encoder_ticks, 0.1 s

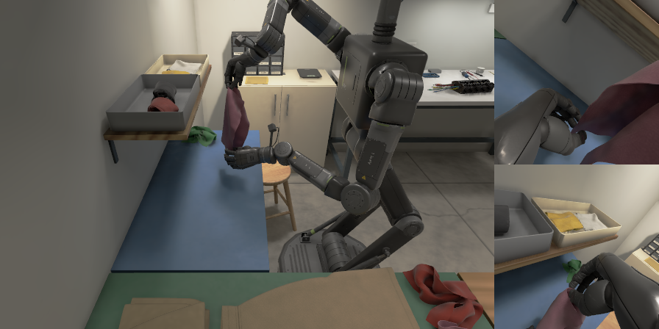R joints 128 12 -116 105 83 -90 146, 480 -54 1167, 29 10 -95, 58 -81 10, 0, tips 15 44 122, 21 57 125, 4 55 124, -12 52 122, -28 54 110. L joints 9 16 -45 104 -39 -38 139, 487 -3 925, 58 -77 -27, -80 -61 0, 12, tips 15 -34 124, 21 -62 125, 4 -61 125, -13 -61 121, -28 -63 109. Torso joints 369. Base. Camera 430 1033 1538, -1 -84 -55, -100 1 0
3502,2180,733,3239,2992,1028,3704,0,15,44,122,21,57,125,4,55,124,-12,52,122,-28,54,110,2156,2234,1540,3228,1604,1614,3626,12,15,-34,124,21,-62,125,4,-61,125,-13,-61,121,-28,-63,109,369,0,0,2048

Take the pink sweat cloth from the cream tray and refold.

3502,2181,733,3239,2992,1028,3704,0,17,50,120,21,50,122,4,54,124,-13,52,122,-28,54,110,2156,2234,1540,3229,1605,1614,3626,7,16,-39,123,21,-58,124,4,-59,125,-13,-59,121,-28,-61,109,369,0,0,2048
